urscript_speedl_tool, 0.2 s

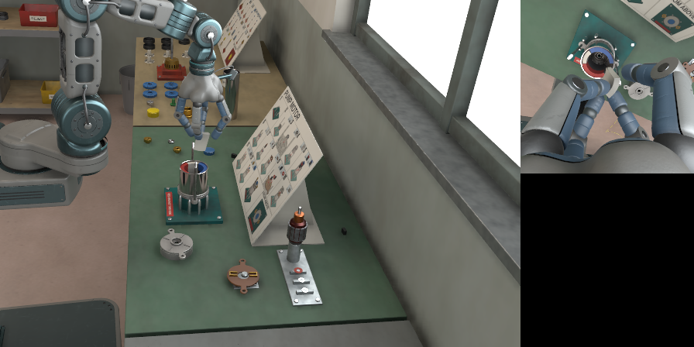R -98 677 1354, 0 100 0, -10 0 -100, 2, tips 0 -8 157, 39 0 157, 0 13 157, -19 0 157. Base. Camera 919, 4 50 86, 100 -8 0

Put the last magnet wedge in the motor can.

speedl(in_tool([-0.019, 0.036, 0.077, 0.00, 0.00, 0.14]), a=5)
rq_move(255)
set_thumb([0.000, 0.000, 0.000])
set_index([0.000, 0.000, 0.000])
set_middle([0.000, 0.000, 0.000])
set_ring([0.000, 0.000, 0.000])
set_base([0.000, 0.000, 0.00])
